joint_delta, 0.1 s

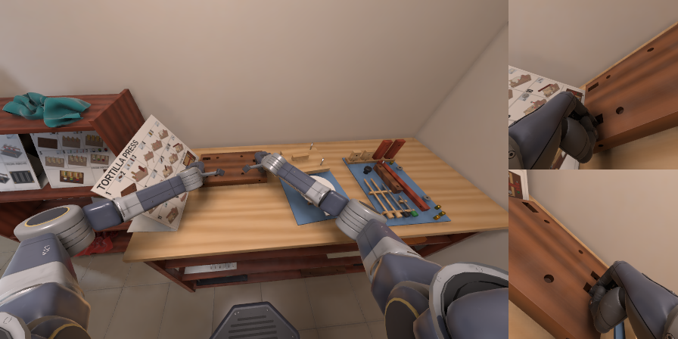R joints 19 55 -70 58 21 -41 40, 706 -80 37, 24 4 -97, 96 16 25, 0, tips 21 44 81, 17 47 124, 6 44 75, -10 40 66, -22 38 59. L joints 35 69 -101 74 19 -51 80, 664 185 38, 24 4 -97, -96 -16 -24, 0, tips 21 -44 81, 17 -49 125, 6 -44 74, -10 -40 66, -22 -39 60. Torso joints 625. Base. Camera 120 -6 637, 69 -6 -72, -9 -100 0

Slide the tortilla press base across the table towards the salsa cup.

R541466490577469464509500i502489495m500500499r500499500l500500500 L533487490567474463514500t500500500i502510496m500500500r500500500l500501500 B500500500
